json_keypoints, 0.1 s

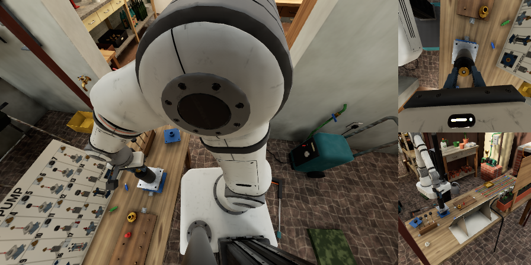R 159 389 242, 0 0 -100, -6 100 0, 33. Base. Camera -8 146 788, 52 -3 -85, -5 -100 0
{"arm": {"points": [159.7, 389.0, 361.8, 160.8, 361.9, 241.9, 157.6, 415.2, 241.7]}, "base": [0.0, 0.0, 0.000]}

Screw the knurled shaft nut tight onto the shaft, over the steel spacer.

{"arm": {"points": [159.1, 389.2, 361.6, 172.0, 365.3, 241.7, 145.8, 411.8, 241.5]}}
